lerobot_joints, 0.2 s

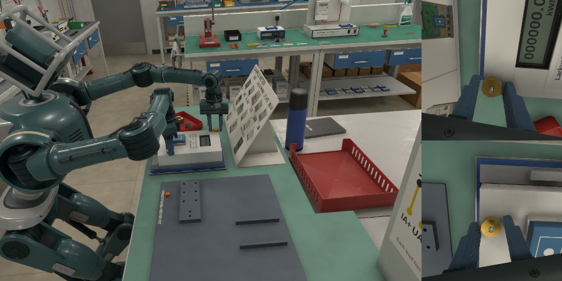R joints 103 15 -94 96 -78 88 70, 420 -1 90, 0 0 -100, -16 99 0, 31. L joints 101 11 -104 46 106 -89 -72, 615 116 91, 1 0 -100, -96 27 -1, 31. Torso joints 265. Base. Camera 418 -1020 710, 13 85 -51, 98 -18 -5
{"right_j1.pos": 102.7, "right_j2.pos": 15.4, "right_j3.pos": -94.4, "right_j4.pos": 95.8, "right_j5.pos": -78.0, "right_j6.pos": 87.9, "right_j7.pos": 70.5, "right_grip.pos": 28, "left_j1.pos": 101.4, "left_j2.pos": 10.6, "left_j3.pos": -103.8, "left_j4.pos": 46.1, "left_j5.pos": 105.7, "left_j6.pos": -89.1, "left_j7.pos": -71.8, "left_grip.pos": 28, "t1.pos": 265.4, "forward.pos": 0.0, "left.pos": 0.0, "turn_left.pos": 0.0}

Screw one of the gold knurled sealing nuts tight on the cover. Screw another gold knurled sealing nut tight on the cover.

{"right_j1.pos": 101.1, "right_j2.pos": 15.6, "right_j3.pos": -92.5, "right_j4.pos": 95.8, "right_j5.pos": -79.4, "right_j6.pos": 89.4, "right_j7.pos": 42.9, "right_grip.pos": 28, "left_j1.pos": 101.3, "left_j2.pos": 10.7, "left_j3.pos": -103.7, "left_j4.pos": 45.9, "left_j5.pos": 105.8, "left_j6.pos": -89.2, "left_j7.pos": -44.0, "left_grip.pos": 28, "t1.pos": 265.4, "forward.pos": 0.0, "left.pos": 0.0, "turn_left.pos": 0.0}
